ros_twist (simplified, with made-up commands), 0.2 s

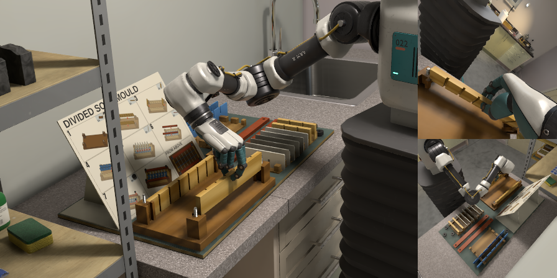R 338 -299 122, -1 5 -100, -23 97 5, 8, tips 15 35 124, 24 58 126, 6 58 125, -10 43 56, -22 42 51. Base. Camera 1327 721 815, -62 -68 -39, -72 69 -6

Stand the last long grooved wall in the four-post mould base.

twist: {linear: {x: 0.007, y: 0.003, z: -0.011}, angular: {x: -0.01, y: 0.03, z: 0.00}}
gripper: {position: 0.000}
thumb: {thumb_x: 0.000, thumb_y: 0.000, thumb_z: 0.000}
index: {index_x: 0.000, index_y: 0.000, index_z: 0.000}
middle: {middle_x: 0.000, middle_y: 0.000, middle_z: 0.000}
ring: {ring_x: 0.000, ring_y: 0.000, ring_z: 0.000}
little: {little_x: 0.000, little_y: 0.000, little_z: 0.000}
cmd_vel: {linear: {x: 0.000, y: 0.000}, angular: {z: 0.00}}
